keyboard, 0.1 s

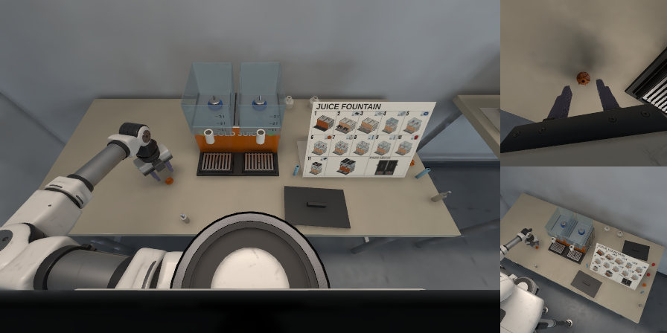R -331 662 384, 0 100 0, 71 0 70, 47. Base. Head 0 58. Camera 724, 0 85 53, 100 0 0

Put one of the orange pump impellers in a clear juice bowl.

> f1
